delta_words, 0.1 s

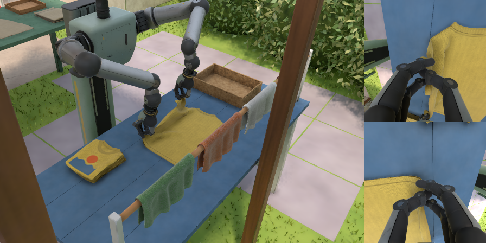R -147 1067 1285, -19 97 15, -77 -24 59, 0, tips 0 5 138, 23 -9 139, 0 16 149, -23 -5 142. L 26 1016 1538, -20 97 15, 77 25 -59, 0, tips 0 -4 139, 23 9 140, 0 -16 149, -23 8 140. Base. Camera 1908, 2 61 79, 100 -3 0

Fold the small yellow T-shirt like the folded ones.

R right 2 near 3 tipleft 1t500513491i500500500m500473488r500496497 L right 6 up 2 near 5 tipleft 1t500485490i500499500m500527489r500501499 B500500500
